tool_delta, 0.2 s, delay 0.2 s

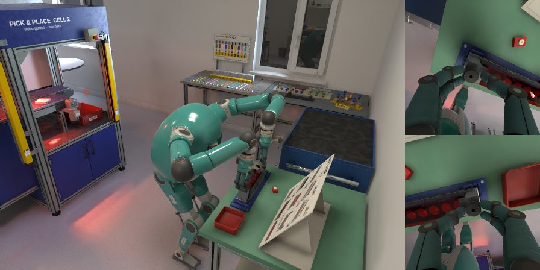R 198 769 991, 1 100 0, -63 1 -77, 26, tips 0 -22 145, 12 21 146, -12 22 147. L 328 771 1215, 0 100 0, -14 0 -99, 29, tips 0 23 145, 12 -23 146, -12 -22 147. Base. Camera 874, 1 46 89, 100 -1 0

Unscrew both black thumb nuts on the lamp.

R502501500500500606502t500499500i500501500m500500500 L498499500500500605500t500500500i500501499m500501500 B500500500
